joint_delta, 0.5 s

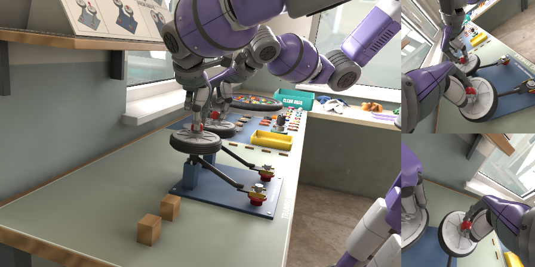R joints 34 16 -48 100 -5 -92 68, 456 -76 164, 0 0 -100, 92 -39 0, 18, tips 14 29 124, 24 62 126, 6 61 125, -10 43 55. L joints 68 36 -82 79 98 -49 -55, 457 74 166, 0 -1 -100, -11 99 -1, 18, tips 19 -30 124, 23 -64 125, 6 -62 126, -10 -43 56. Torso joints 534. Base. Camera 231 756 349, 29 -92 -27, -94 -33 10

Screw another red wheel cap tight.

R509453506462450427589485t505524492i497484494m500491496r500500500 L507473514451544427375485t491468485i498518494m499516493r500500500
